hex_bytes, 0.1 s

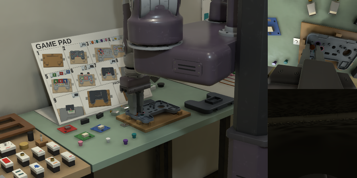R 15 497 1708, -19 97 18, 69 0 72, 32. L -10 503 1281, 0 100 0, 78 0 63, 17. Base. Camera 546, -1 32 95, 100 4 0

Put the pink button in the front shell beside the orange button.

800800800800800800A947FF7FA7C8800800800D0E800800800
